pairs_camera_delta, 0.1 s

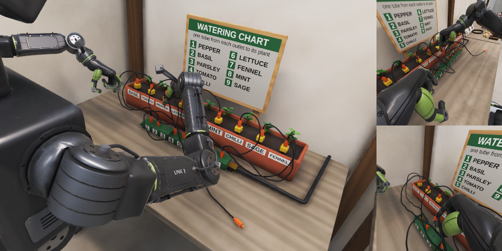R -88 -97 997, -50 58 64, 16 -67 73, 1, tips 15 36 124, 16 58 125, 7 45 63, -10 42 56, -22 42 51. L -316 -123 995, 6 100 5, -93 7 -36, 26, tips 16 -18 107, 16 -75 108, 6 -44 74, -10 -40 66, -21 -39 60. Base. Camera 664, 8 -83 -56

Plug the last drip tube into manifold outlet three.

R: position x=+10 y=-1 z=+23 rotation rx=-6.9 ry=+1.6 rz=+0.3 grip=-1 thumb thumb_x=+2 thumb_y=+18 thumb_z=-7 index index_x=+3 index_y=-17 index_z=-7 middle middle_x=+0 middle_y=+0 middle_z=+0 ring ring_x=+0 ring_y=+0 ring_z=+0 little little_x=+0 little_y=+0 little_z=+0 | L: position x=+0 y=+0 z=+0 thumb thumb_x=+0 thumb_y=+0 thumb_z=+0 index index_x=+1 index_y=+0 index_z=+0 middle middle_x=+0 middle_y=+0 middle_z=-1 ring ring_x=+0 ring_y=+0 ring_z=+0 little little_x=+0 little_y=+0 little_z=+0 | base forward=+0 left=+0 turn_left=+0.0
